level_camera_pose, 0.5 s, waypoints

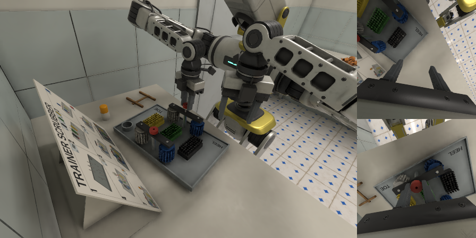R 59 380 581, 0 100 0, 58 0 -82, 29. L 180 289 396, 0 100 0, 99 0 -17, 68. Base. Camera 511, 4 61 79, 100 -7 0
R515595395500600500558500418029 L545572349500600500599500483068 B500500500

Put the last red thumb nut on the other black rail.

R515597395500600500558500418000
